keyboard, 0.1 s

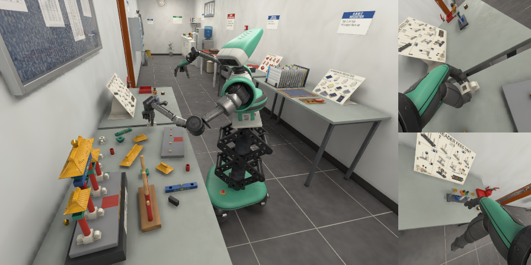R -130 387 1612, -1 100 0, -94 -1 34, 96, tips 15 -12 123, 24 105 124, 6 106 125, -10 40 66, -22 39 59. L -313 616 1188, 0 100 0, 40 0 -92, 23, tips 15 -29 124, 24 -67 125, 6 -67 125, -10 -41 57, -22 -41 52. Base. Camera 672, 2 50 87, 100 -3 0

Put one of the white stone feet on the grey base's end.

L> d22 r6 s4 e3 x15
